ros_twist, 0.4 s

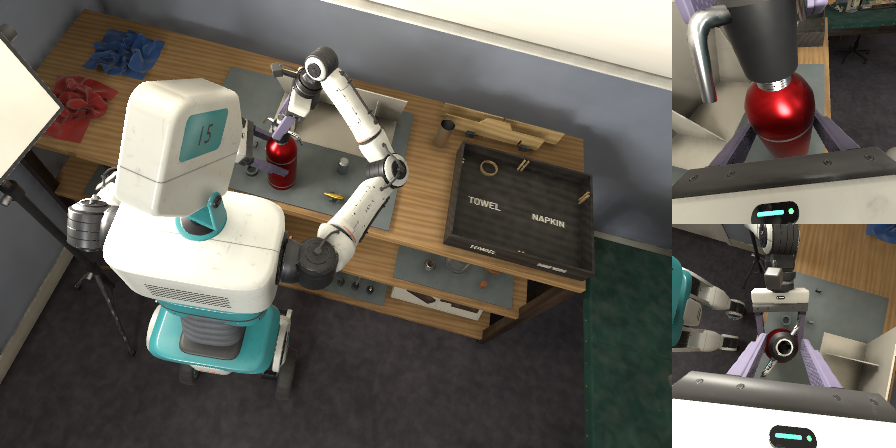R 468 -79 281, -1 38 -93, 100 2 0, 64. L 469 -87 126, 16 -81 -56, -98 -19 0, 93. Base. Camera -316 -244 1271, 46 -3 -89, 14 -98 10

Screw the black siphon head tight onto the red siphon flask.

right_twist: {linear: {x: -0.001, y: -0.005, z: 0.033}, angular: {x: -0.65, y: -0.03, z: 0.00}}
right_gripper: {position: 0.064}
left_twist: {linear: {x: -0.001, y: 0.001, z: 0.001}, angular: {x: 0.00, y: 0.00, z: 0.00}}
left_gripper: {position: 0.083}
cmd_vel: {linear: {x: 0.000, y: 0.000}, angular: {z: 0.000}}
